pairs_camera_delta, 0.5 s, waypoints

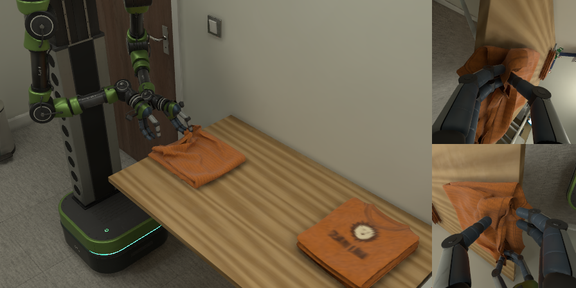R -261 -37 2217, 40 90 17, -60 12 79, 40, tips 0 -29 145, 12 28 146, -12 28 147. L -119 -62 2316, 65 76 0, 51 -44 -74, 0, tips 0 9 146, 12 -6 146, -12 -5 146. Base. Camera 2109, 0 -82 -58

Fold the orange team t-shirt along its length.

R: position x=+19 y=+30 z=+4 rotation rx=+7.3 ry=-4.0 rz=+6.4 grip=+1 thumb thumb_x=+0 thumb_y=+0 thumb_z=+0 index index_x=+0 index_y=+0 index_z=+0 middle middle_x=+0 middle_y=+0 middle_z=+0 | L: thumb thumb_x=+0 thumb_y=-21 thumb_z=-11 index index_x=+0 index_y=+15 index_z=-7 middle middle_x=+0 middle_y=+16 middle_z=-8 | base forward=+0 left=+0 turn_left=+0.0
